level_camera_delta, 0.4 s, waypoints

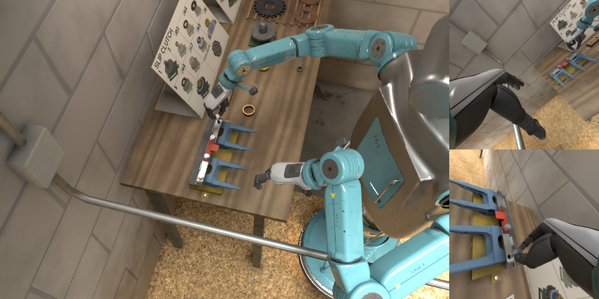R -88 1294 847, -1 100 0, -86 0 -50, 2, tips 16 34 124, 16 58 125, 7 45 63. L 98 993 433, 0 100 0, 97 0 -26, 96, tips 15 12 123, 21 -106 124, 4 -107 125. Base. Camera 2256, -4 88 48, 100 5 0

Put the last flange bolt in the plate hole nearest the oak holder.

R502501500500499500498t502519493i503482493m500500500 L500500500t500500500i500499500m500500500 B500500500
